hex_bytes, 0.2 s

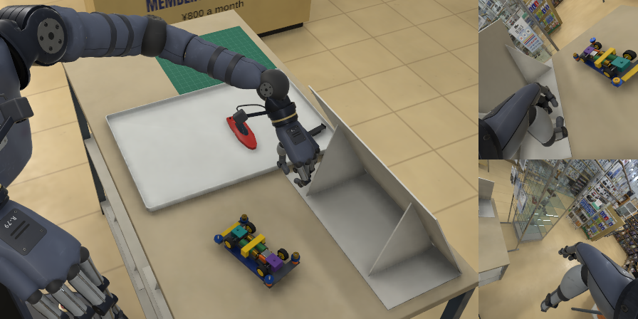R -190 542 341, 0 100 0, 91 0 -43, 96, tips 15 -12 123, 21 106 124, 4 106 125, -13 107 122, -28 104 102. L 123 937 894, 1 100 0, -58 0 82, 11, tips 17 -28 106, 18 -66 108, 7 -44 74, -10 -40 66, -22 -39 60. Base. Camera 1010, 0 70 71, 100 0 0

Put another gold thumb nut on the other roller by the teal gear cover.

80080080080080080000080080080080080080080080080080080080080080080069E9DF81D800808676E23800800800800800800800800800800800800800800800800800800
